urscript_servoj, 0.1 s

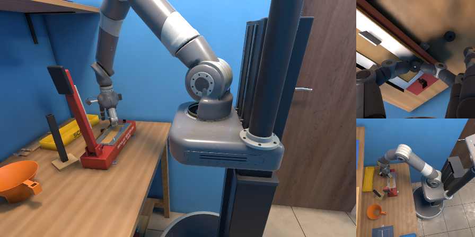R joints 20 39 -10 106 -1 42 6, 531 -252 79, 0 0 -100, 61 -80 0, 18, tips 0 -22 158, 30 102 174, 0 19 159, -30 107 171. Torso joints 812. Base. Camera 85 561 511, 11 -90 -43, -99 -12 -1
servoj([0.3554, 0.6878, -0.1682, 1.8428, -0.0090, 0.7248, 0.1021])
rq_move(225)
set_thumb([0.000, -0.022, 0.158])
set_index([0.030, 0.102, 0.174])
set_middle([0.000, 0.019, 0.159])
set_ring([-0.030, 0.107, 0.171])
set_torso([0.812])
set_base([0.000, 0.000, 0.0000])

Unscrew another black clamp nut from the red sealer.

servoj([0.4536, 0.6848, -0.0475, 1.8375, -0.1312, 0.7208, -0.2688])
rq_move(249)
set_thumb([0.000, -0.014, 0.153])
set_index([0.030, 0.099, 0.175])
set_middle([0.000, 0.006, 0.153])
set_ring([-0.030, 0.108, 0.170])
set_base([0.000, 0.000, -0.0001])
